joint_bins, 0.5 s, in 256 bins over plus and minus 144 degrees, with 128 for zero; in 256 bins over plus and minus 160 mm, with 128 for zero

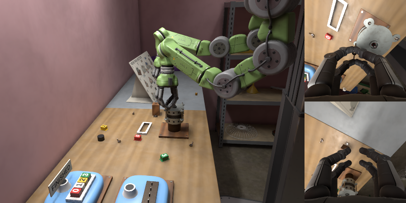R joints 5 -8 73 40 131 134 -91, 530 -237 174, 0 0 -100, -80 -60 0, 19, tips 19 -17 146, 18 18 146, -18 18 147, -18 -18 147. L joints -27 -8 46 77 100 163 162, 439 48 153, 0 12 -99, -85 -52 -7, 0, tips 18 2 144, 18 -9 145, -18 -4 145, -18 4 145. Torso joints 798. Base. Camera 214 987 563, 28 -89 -37, -96 -28 -4

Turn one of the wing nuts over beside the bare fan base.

128 128 128 128 128 128 128 39 128 128 128 128 128 128 128 128 128 128 128 128 128 130 124 130 130 126 130 1 128 128 128 128 128 128 128 128 128 128 128 128 128 128 128 128
